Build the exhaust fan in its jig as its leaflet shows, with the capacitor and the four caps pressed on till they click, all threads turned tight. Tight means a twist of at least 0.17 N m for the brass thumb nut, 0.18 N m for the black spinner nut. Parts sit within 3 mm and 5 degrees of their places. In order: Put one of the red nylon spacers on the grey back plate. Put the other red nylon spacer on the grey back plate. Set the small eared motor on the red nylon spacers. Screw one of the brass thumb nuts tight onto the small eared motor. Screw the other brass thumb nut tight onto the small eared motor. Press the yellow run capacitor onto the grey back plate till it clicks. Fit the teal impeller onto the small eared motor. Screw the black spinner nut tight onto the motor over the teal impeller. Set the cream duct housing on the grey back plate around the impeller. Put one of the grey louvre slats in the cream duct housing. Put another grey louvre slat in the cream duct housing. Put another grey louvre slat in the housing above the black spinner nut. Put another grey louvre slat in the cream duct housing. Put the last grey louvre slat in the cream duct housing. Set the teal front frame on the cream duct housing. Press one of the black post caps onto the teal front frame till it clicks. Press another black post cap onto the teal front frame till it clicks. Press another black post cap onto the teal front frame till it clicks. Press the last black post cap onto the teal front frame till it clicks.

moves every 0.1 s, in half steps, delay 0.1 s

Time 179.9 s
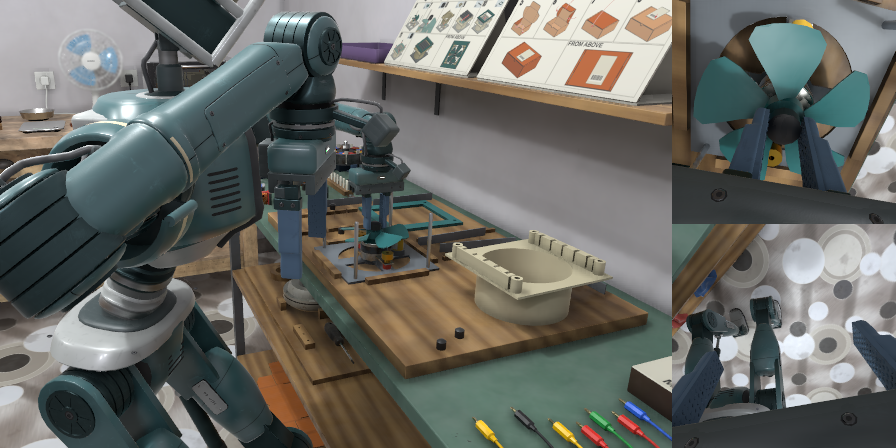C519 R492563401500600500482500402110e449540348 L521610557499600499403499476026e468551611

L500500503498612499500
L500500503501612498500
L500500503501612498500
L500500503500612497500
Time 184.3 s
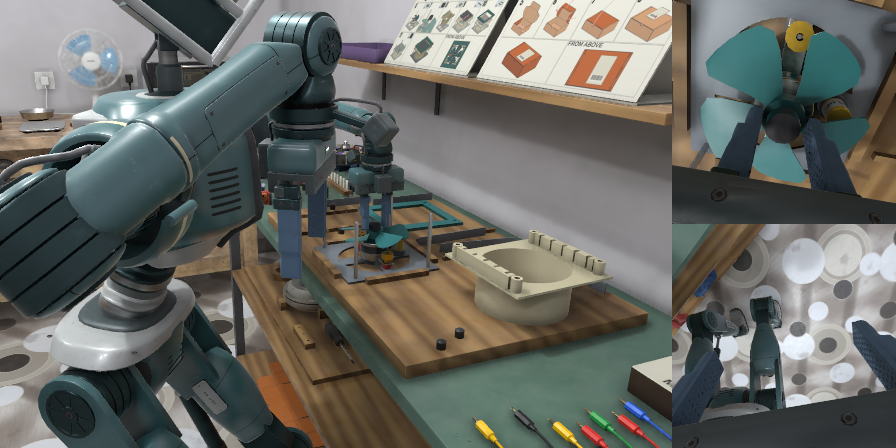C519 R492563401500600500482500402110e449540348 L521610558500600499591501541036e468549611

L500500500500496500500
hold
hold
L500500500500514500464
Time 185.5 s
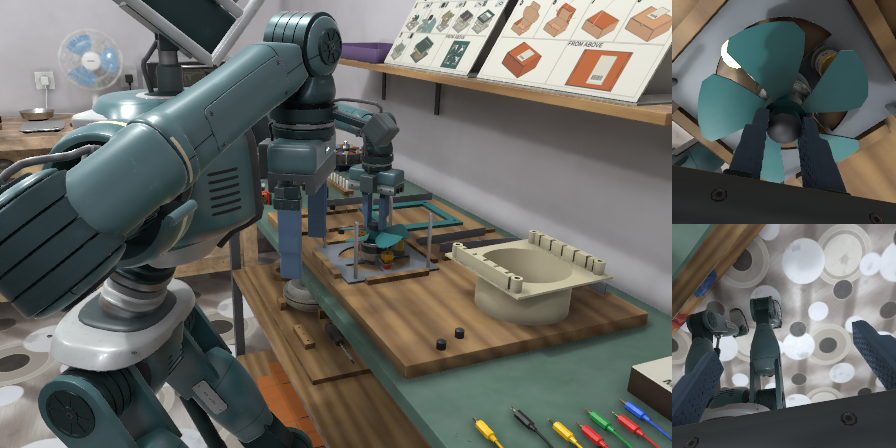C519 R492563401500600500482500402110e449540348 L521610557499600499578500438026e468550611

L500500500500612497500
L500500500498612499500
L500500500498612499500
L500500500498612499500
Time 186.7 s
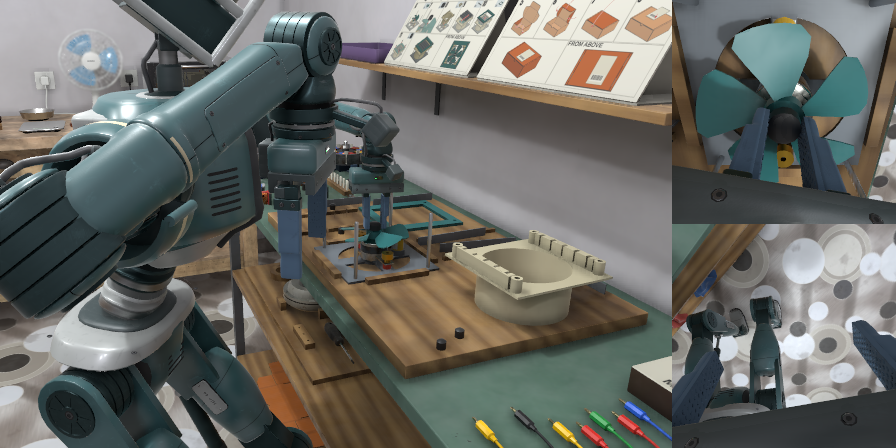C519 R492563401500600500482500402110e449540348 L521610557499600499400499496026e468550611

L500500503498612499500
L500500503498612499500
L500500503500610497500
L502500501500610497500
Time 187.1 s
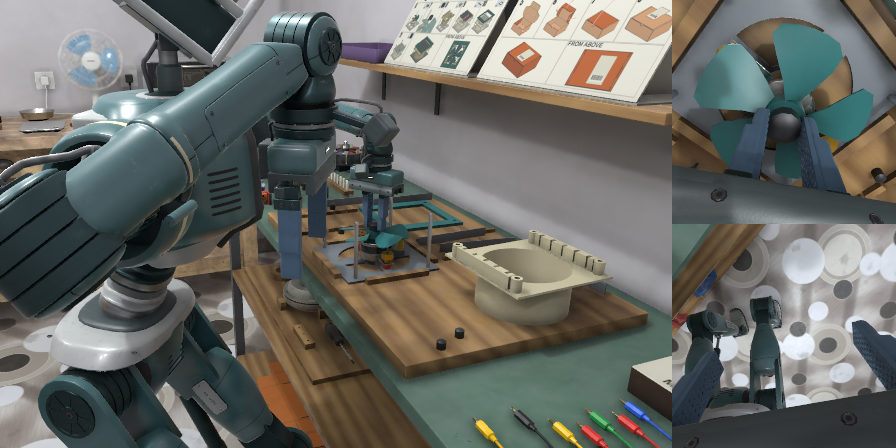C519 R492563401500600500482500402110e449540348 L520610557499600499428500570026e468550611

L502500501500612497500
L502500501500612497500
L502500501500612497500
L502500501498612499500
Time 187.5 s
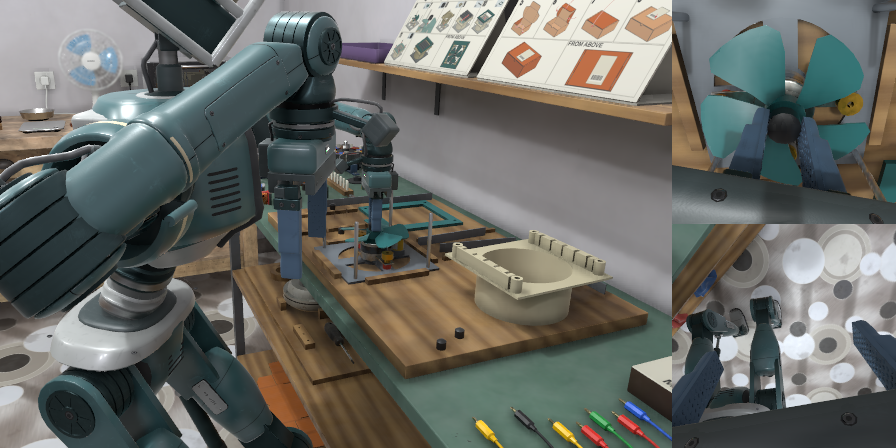C519 R492563401500600500482500402110e449540348 L520610557499600499501501600026e468550611

L502500501498604499500
L502500501498566499500
L502500501500526500500
hold
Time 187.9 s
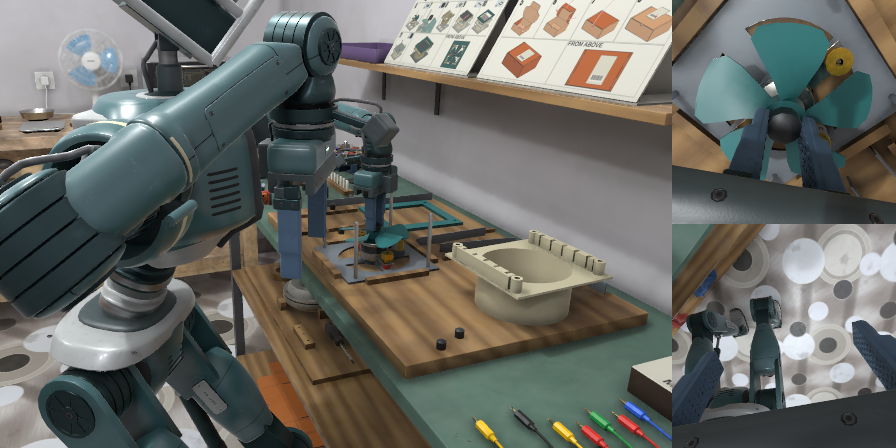C519 R492563401500600500482500402110e449540348 L520610557499600499557501582026e468549611

hold
L502500501500452500510e499504502
L502500501500406500500
L500500500499388502500
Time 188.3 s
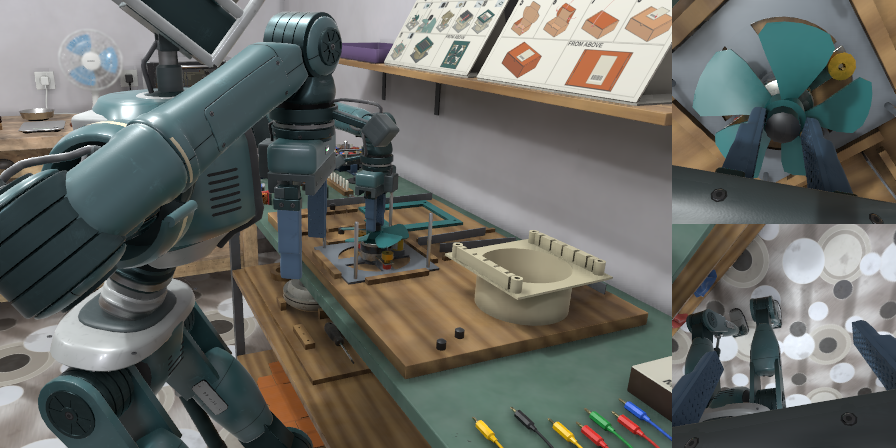C519 R492563401500600500482500402110e449540348 L521610558500600499538501592035e468550611

L498498499499386502500
L500500500500386500500
L500500500500386500500
L500500500500386500500
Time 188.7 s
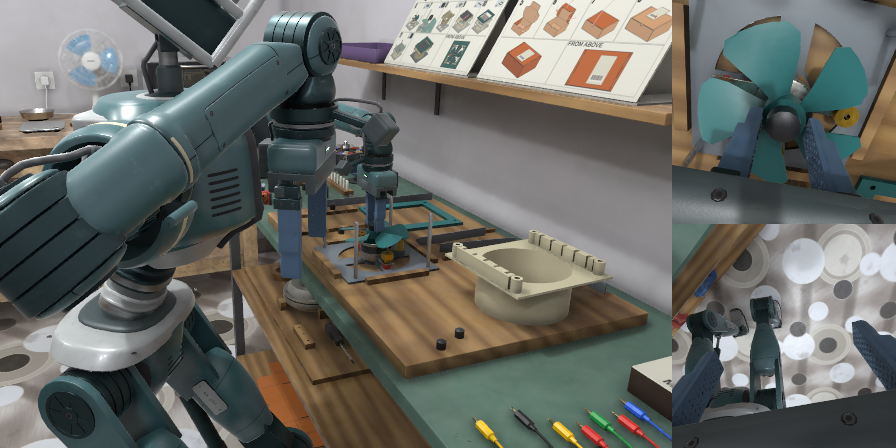C519 R492563401500600500482500402110e449540348 L521610558500600499458501591036e468550611

L498500499499386502500
L500500500499386502500
L500500500502386501500
L500500500502386501500
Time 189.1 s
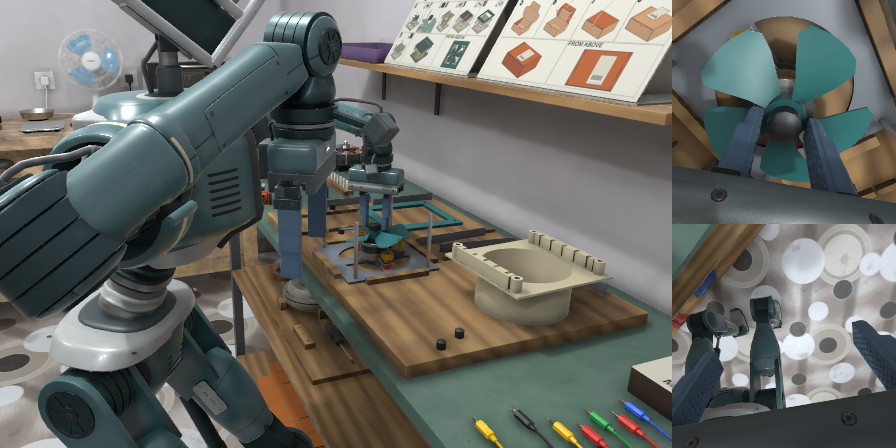C519 R492563401500600500482500402110e449540348 L521610558499600499405500530036e468549611

L500500500500386500500
L500500500500386500500
L500500500500386500500
L500500500500386500500
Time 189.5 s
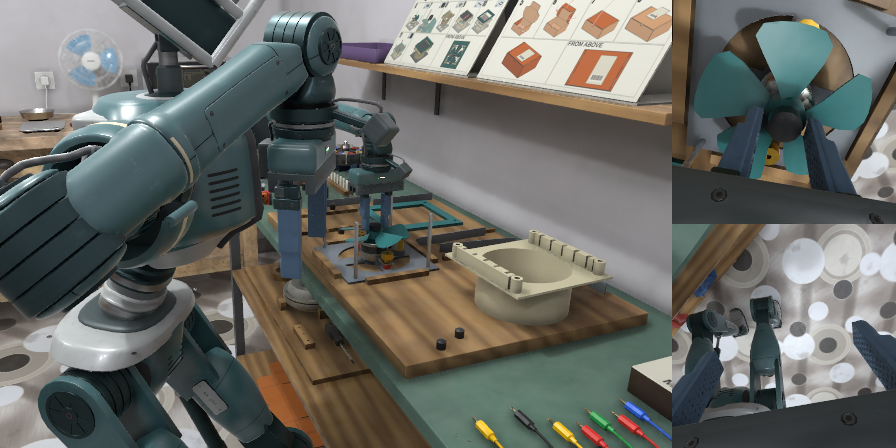C519 R492563401500600500482500402110e449540348 L521610558499600499413499451036e468550611

L500498500500386500500
L500498500499386502500
L500500500499386502500
L500500500500386500500
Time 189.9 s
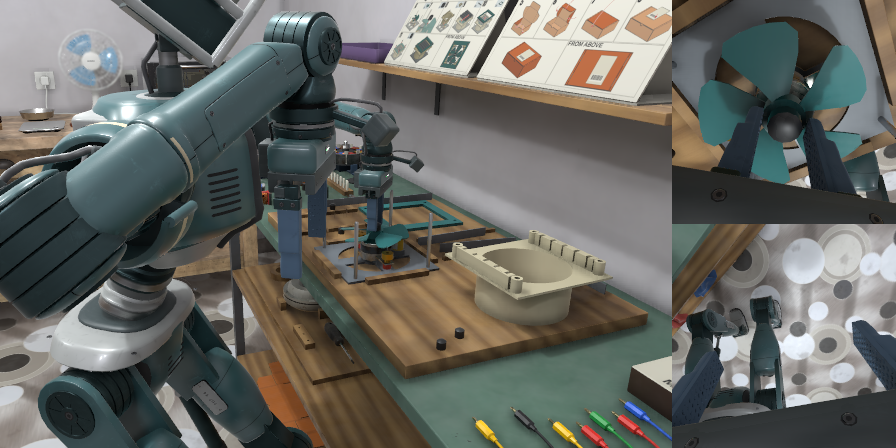C519 R492563401500600500482500402110e449540348 L521610558499600499478499403036e468549611

L500500500502386501500
L500500500502386501500
L500500500499386502500e500506503
L500500500500386500500
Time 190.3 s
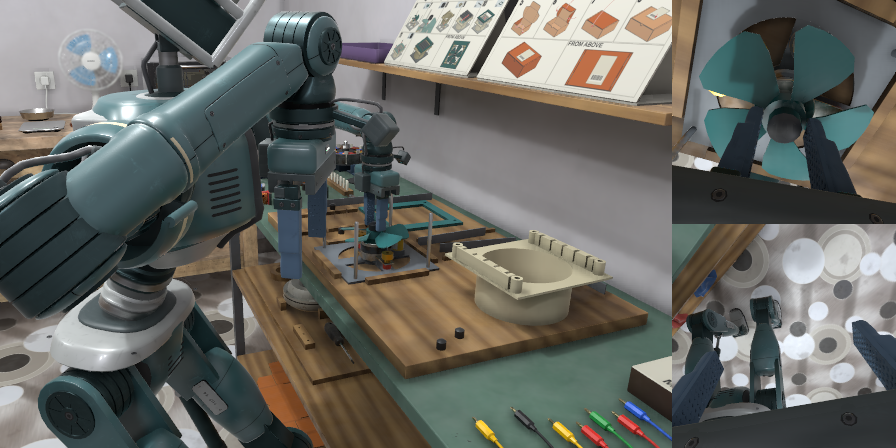C519 R492563401500600500482500402110e449540348 L521610558499600499556500417036e468549611

L500500500500386500500
L498502499500386503500
L500500500499386502500
L500498500500386500500
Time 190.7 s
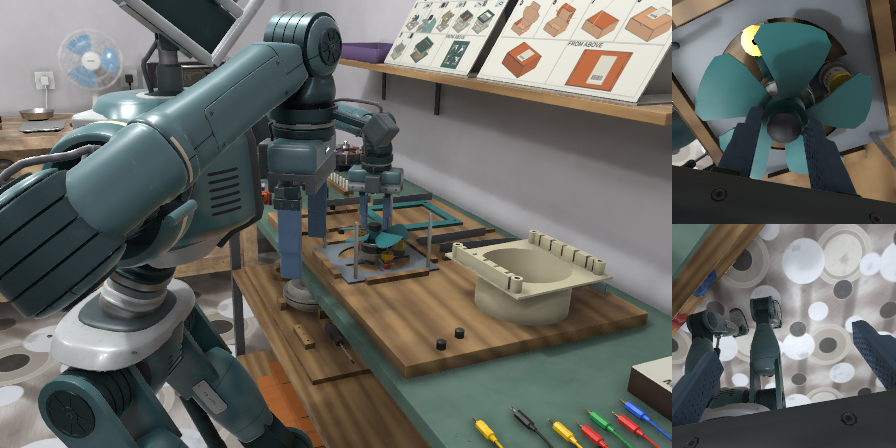C519 R492563401500600500482500402110e449540348 L521610557499600499599501486036e468550611

L500498500502394501500
L500500500502432501500
L502502501500474500500
L500500500
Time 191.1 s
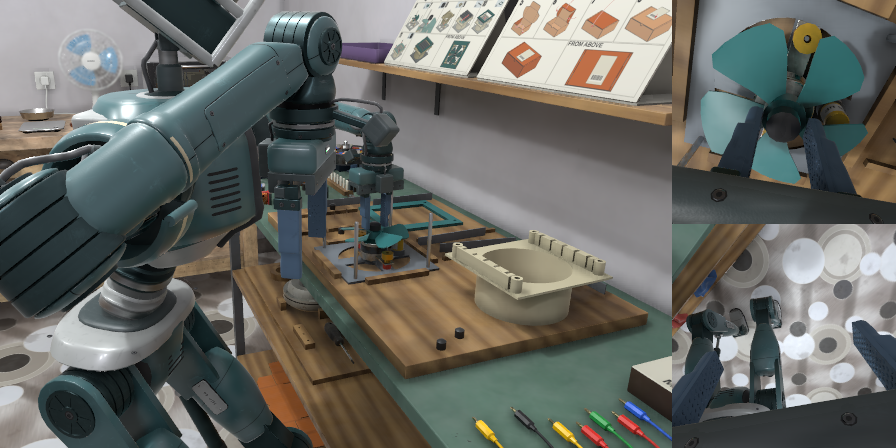C519 R492563401500600500482500402110e449540348 L521610558499600499589501545036e468550611

hold
L500500500500508500464
L500500500500544500500
L500500500500582500500
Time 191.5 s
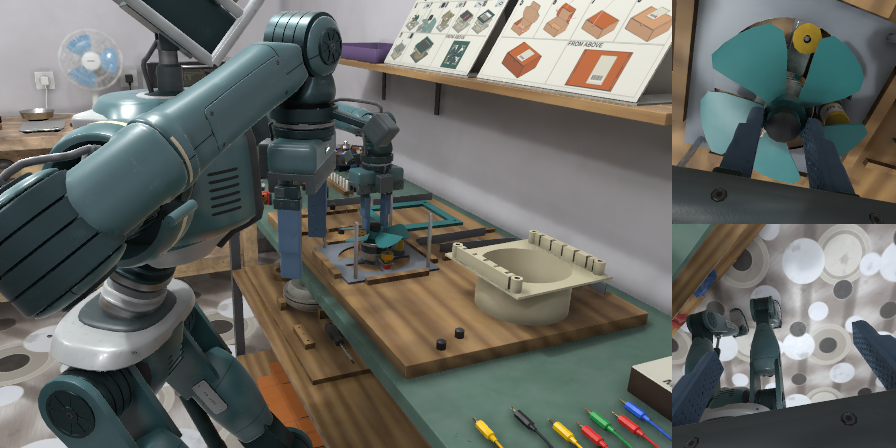C519 R492563401500600500482500402110e449540348 L521610558499600499591501540030e468550611

L502500501500602500500
L500500500498606499500
L500500500498608499500
L500500500500608497500
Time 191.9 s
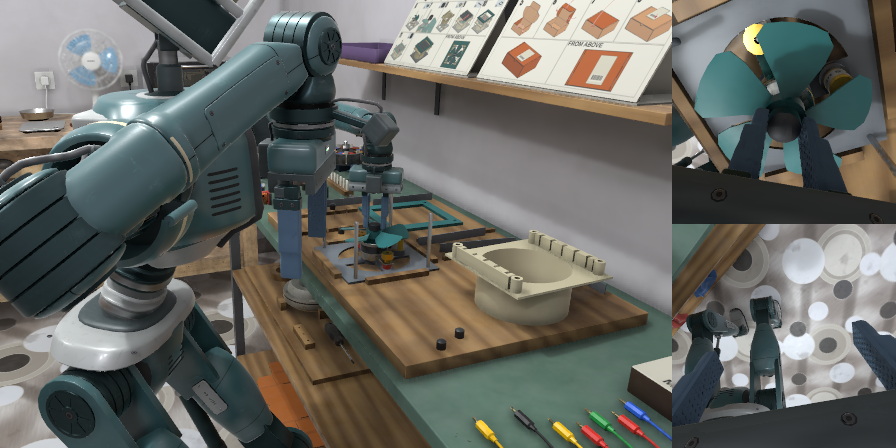C519 R492563401500600500482500402110e449540348 L521610557499600499595501469027e468550611

L500500500500608497500
L500500500500606497500
L500500500498606499500
L500500500498608499500
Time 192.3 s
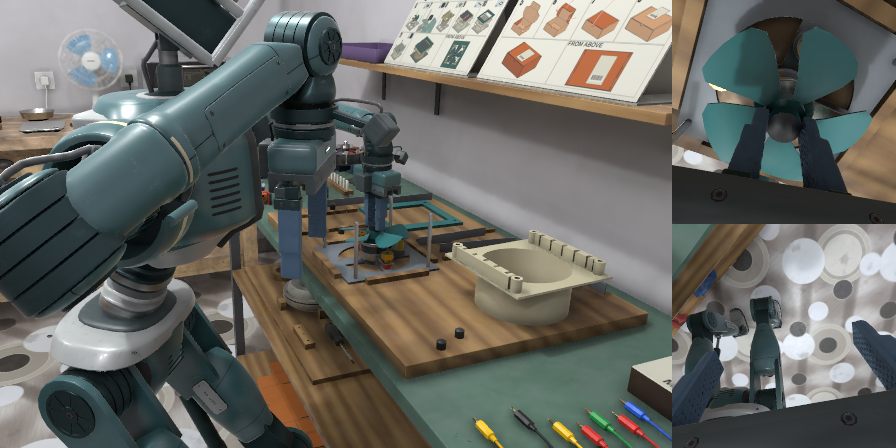C519 R492563401500600500482500402110e449540348 L521610557499600499547500411027e469550611

L500500500498608499500
L499500502498608499500
L499500502498606499500
L499500502498606499500
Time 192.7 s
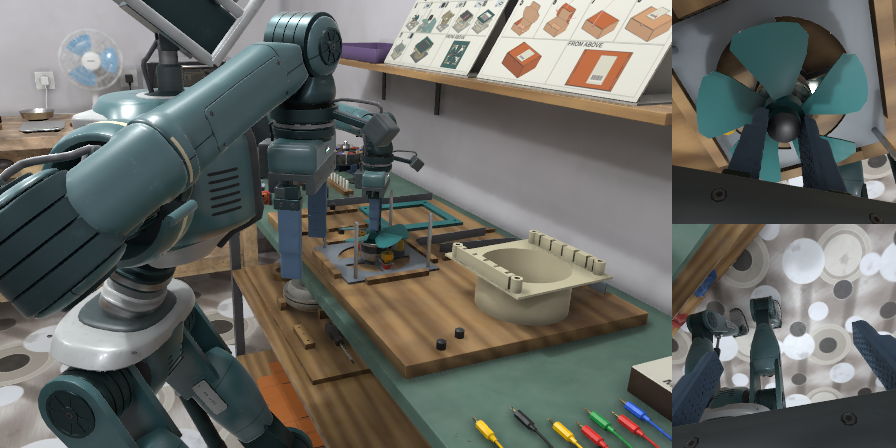C519 R492563401500600500482500402110e449540348 L521610557499600500471499404027e469550611

L499500502498608499500
L499500502498608499500
L500500503500606500500
L500500503500606500500
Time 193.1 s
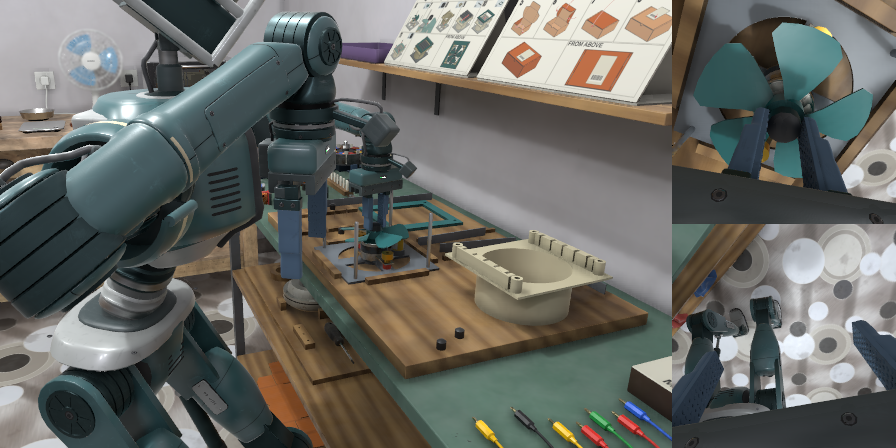C519 R492563401500600500482500402110e449540348 L521610557500600499412499453027e468549611

L500500503500606500500
L500500503500602500500
L500500503500578500500
L500500503500552500500
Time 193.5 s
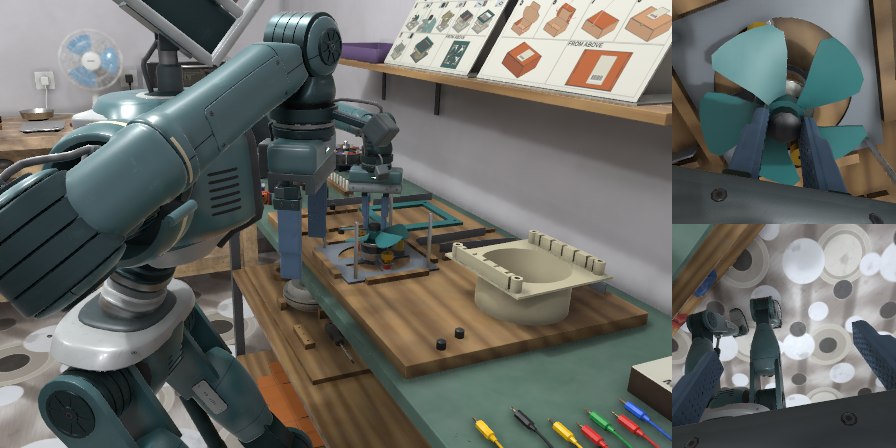C519 R492563401500600500482500402110e449540348 L520610557499600499403499524027e468550611

L500500503500538500500
L500500503500536500500
L500500503500536500500
L500500503500540500500
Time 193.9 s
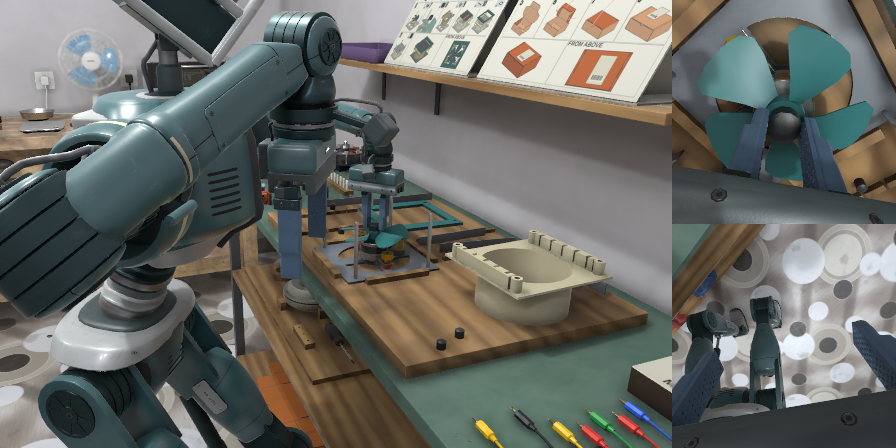C519 R492563401500600500482500402110e449540348 L520610557499600499414500551027e468550611

L500500503500562497500
L502500501500584497500
L502500501498578499500
L502500501498558499500
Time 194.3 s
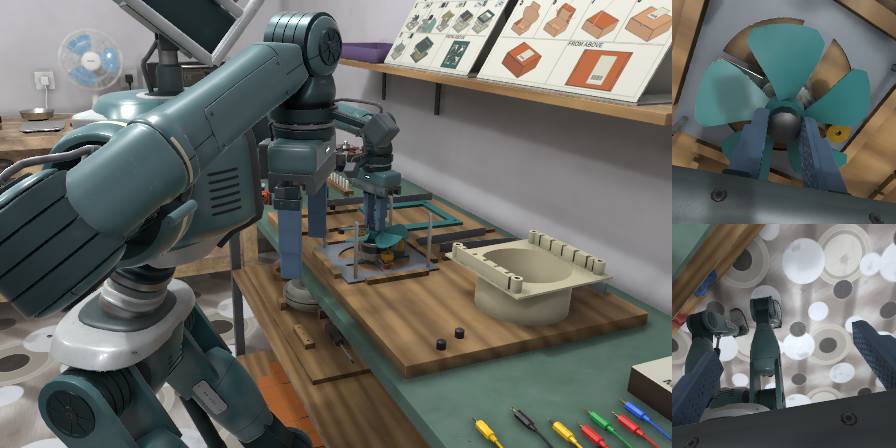C519 R492563401500600500482500402110e449540348 L520610557499600499448500585027e468550611

L502500501498536499500
L502500501498522499500
L502500501498516499500
L502500501498516499500
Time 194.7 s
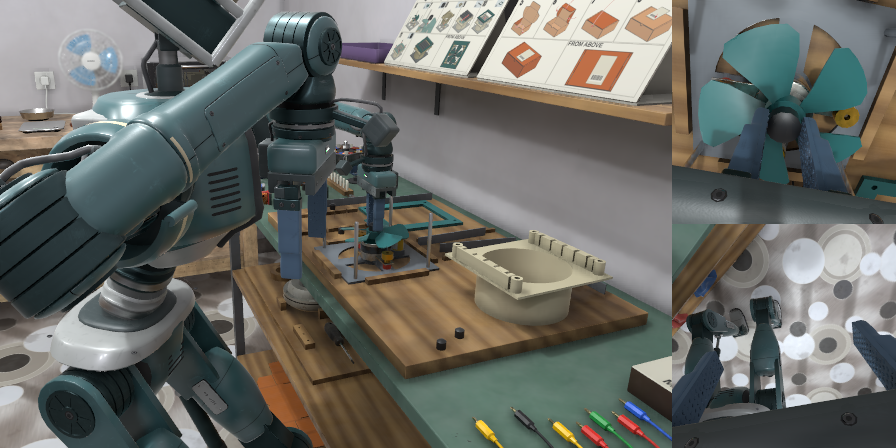C519 R492563401500600500482500402110e449540348 L520610557499600499471500596027e468550611

L502500501498514499500
L502500501498514499500
L500500500500500500500
hold
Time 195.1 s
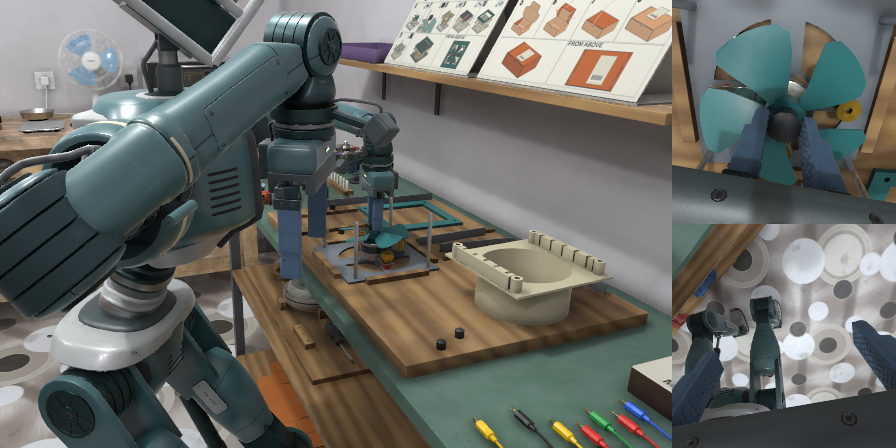C519 R492563401500600500482500402110e449540348 L520610557499600499480500598027e468550611

hold
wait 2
L500500500500508500500
L500500500500520500500
L500500500500526500500
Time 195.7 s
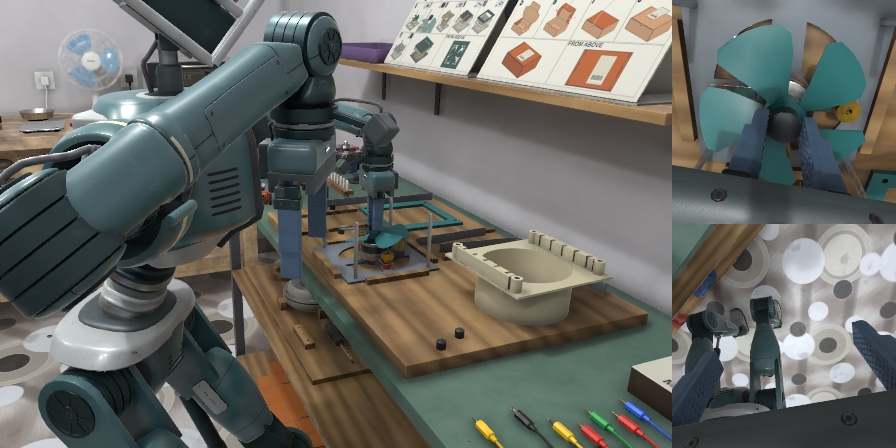C519 R492563401500600500482500402110e449540348 L520610557499600499480500598027e469550611

L500500500500526500500
L500500500500518500500
hold
hold
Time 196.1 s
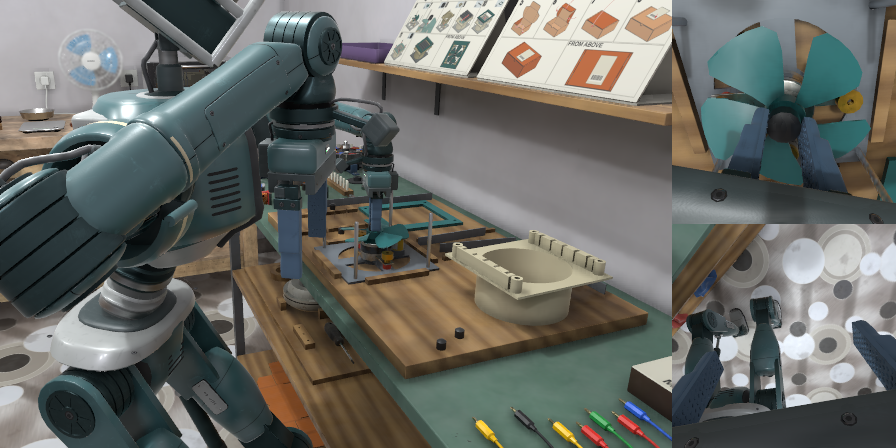C519 R492563401500600500482500402110e449540348 L520610557499600499495501600027e469550611

L500500500500502500511
hold
hold
hold
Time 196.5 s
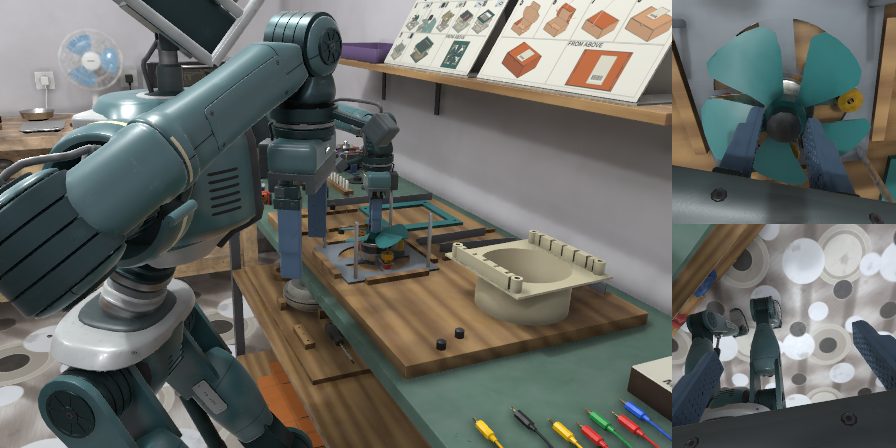C519 R492563401500600500482500402110e449540348 L520610557499600499496500600038e469550611

L500498500
L501482498500498500500
L505466494500494500500
L515466476500480500500
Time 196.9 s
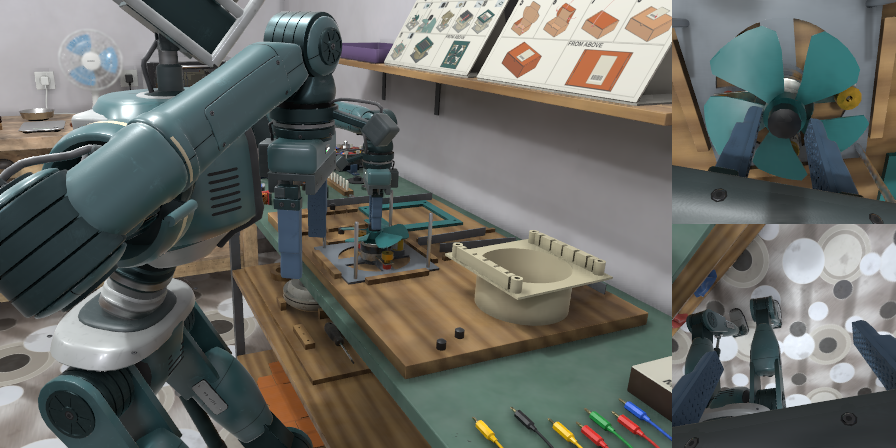C519 R492563401500600500482500402110e449540348 L521608557499600500495500600038e469550611

L529474456500462500500
L544484438499446502500
L551488426499436502500e604586446
L552492421500432500500e599554440
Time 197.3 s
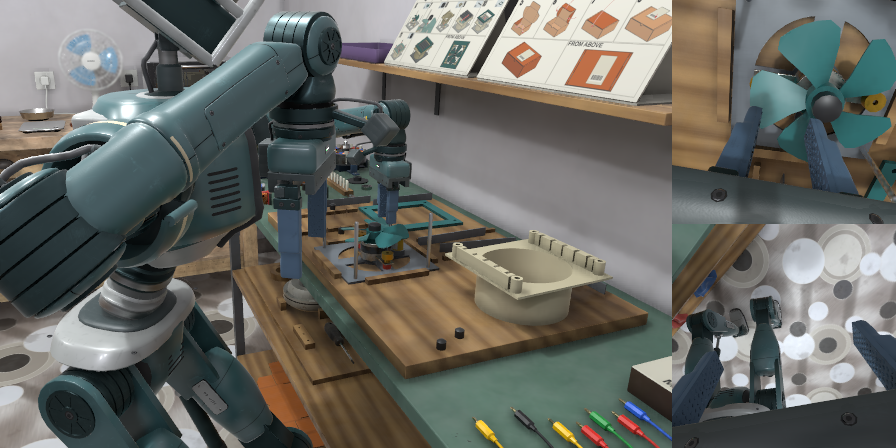C519 R492563401500600500482500402110e449540348 L528602547498600499466501594038e481564607

L554490420501432498500e592520439
L554492420500432500500e583494444
L554490422500430500500e577480442
L554490422500430500500e571470439
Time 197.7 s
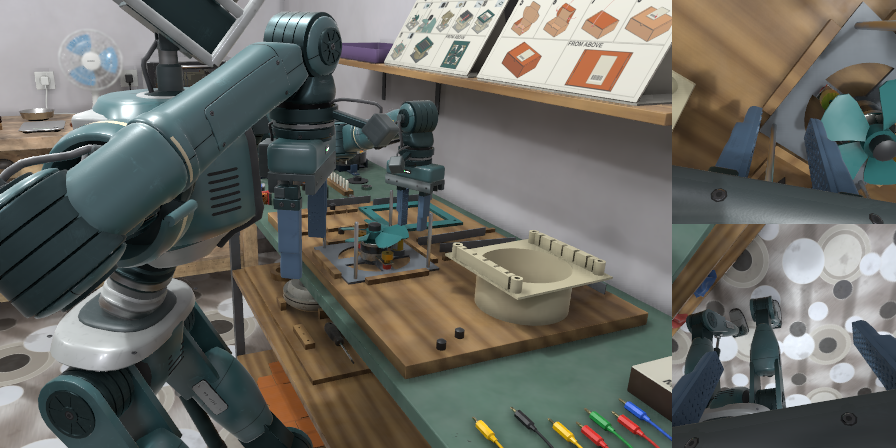C519 R492563401500600500482500402110e449540348 L539600531499600499425500566038e501570594

L554490422501432498500e563462443
L554490422500432497500e559464435
L554490422498430499500e553462432
L554492422498430499500e547468430
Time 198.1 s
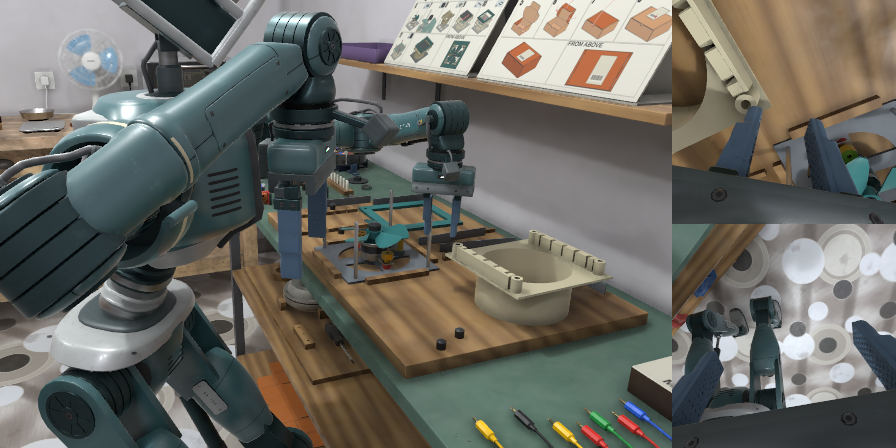C519 R492563401500600500482500402110e449540348 L550598514500600500403500522038e515563581

L553492424500432500500e544486422
L547492430500438500500e536496426
L541496441500446500500
L531500456500462497500
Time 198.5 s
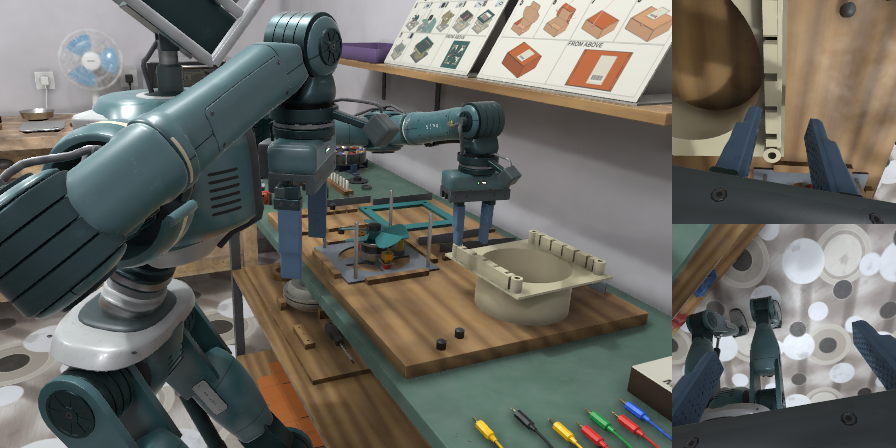C519 R492563401500600500482500402110e449540348 L561596499499600500403499475038e525559565

L520506473498476499500
L509506486498488499500
hold
hold
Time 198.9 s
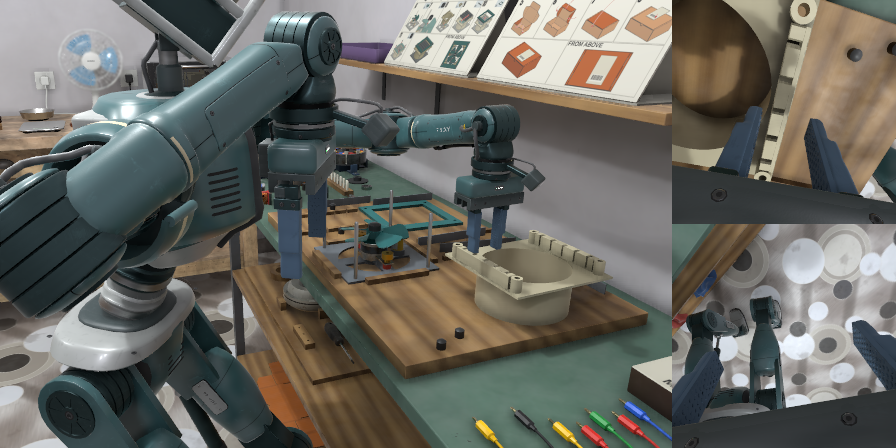C519 R492563401500600500482500402110e449540348 L564597494500600500408500460038e527559557

L502500501500500500500
hold
L500500500
L500502500500500500492
